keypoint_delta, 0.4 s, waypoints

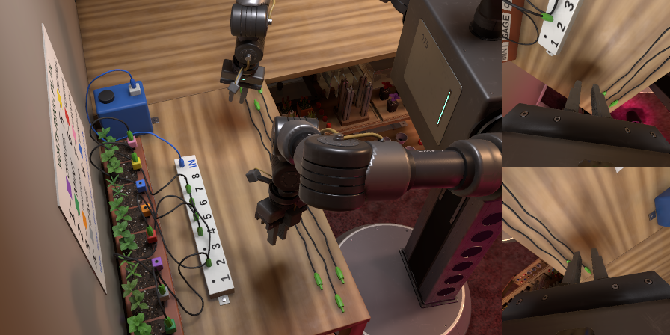R -52 1066 1065, -19 98 10, -98 -20 8, 19. L 46 1053 613, -10 98 -19, 78 19 59, 19. Camera 1196, -1 79 61, 100 1 0

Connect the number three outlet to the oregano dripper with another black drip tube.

R516565549508466602508477580 L554577527559467417548478436
